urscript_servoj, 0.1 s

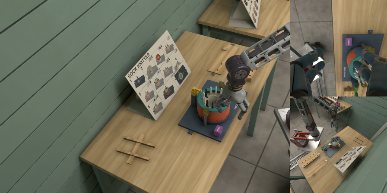R joints -4 0 122 0 58 40, 689 26 221, 0 0 -100, 81 -59 0, 69, tips 19 -43 147, 18 42 146, -18 43 146, -18 -43 147. Torso joints 312. Camera 1029 940 1335, 2 -69 -72, -99 8 -10
servoj([-0.0710, -0.0019, 2.1294, -0.0022, 1.0167, 0.6974])
rq_move(115)
set_thumb([0.019, -0.043, 0.147])
set_index([0.018, 0.042, 0.146])
set_middle([-0.018, 0.043, 0.146])
set_ring([-0.018, -0.043, 0.147])
set_torso([0.312])

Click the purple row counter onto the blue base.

halt
